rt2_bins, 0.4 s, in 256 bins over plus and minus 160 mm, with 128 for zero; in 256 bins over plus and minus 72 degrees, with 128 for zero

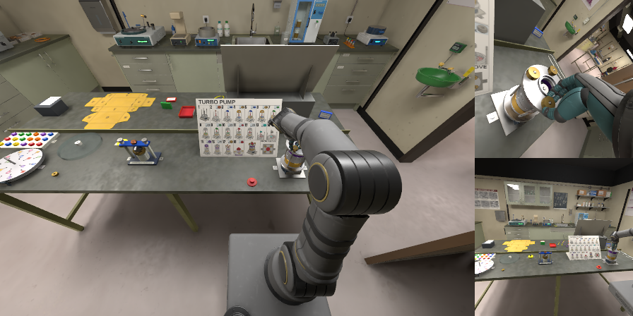R 489 -88 198, 2 -4 -100, 43 -90 4, 20, tips 13 23 104, 20 56 105, 5 55 105. Base. Head 0 50. Camera 16 159 688, 64 0 -77, 0 -100 0

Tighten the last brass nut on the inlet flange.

0 128 129 128 128 128 45 240 128 127 128 128 129 128 128 128 128 128 128 128 128 128
